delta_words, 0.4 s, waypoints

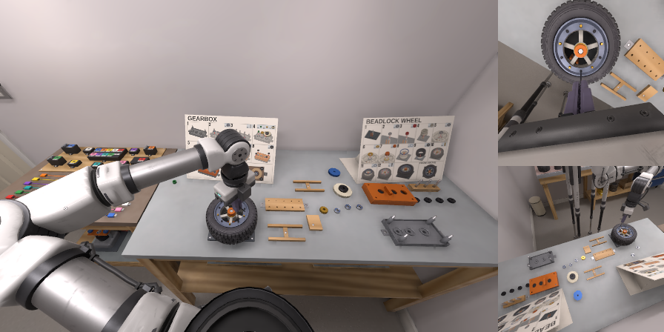R -36 457 323, 0 100 0, 69 0 72, 2. Base. Head 0 42. Camera 627, 0 67 74, 100 0 0

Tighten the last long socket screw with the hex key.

R up 3 ccw 10 close 2 B500500500
